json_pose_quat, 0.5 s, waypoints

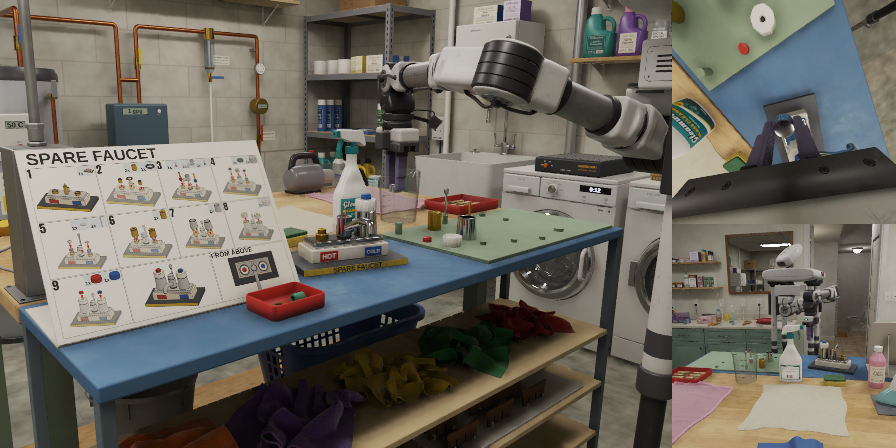R 670 261 1024, 0 0 -100, -99 17 0, 27. Base. Camera -339 1082 1208, 82 -54 -21, -55 -84 1
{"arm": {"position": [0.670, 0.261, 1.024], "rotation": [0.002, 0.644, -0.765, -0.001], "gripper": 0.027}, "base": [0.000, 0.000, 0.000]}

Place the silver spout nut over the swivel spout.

{"arm": {"position": [0.676, 0.360, 1.041], "rotation": [0.000, 0.940, -0.341, -0.003], "gripper": 0.000}}
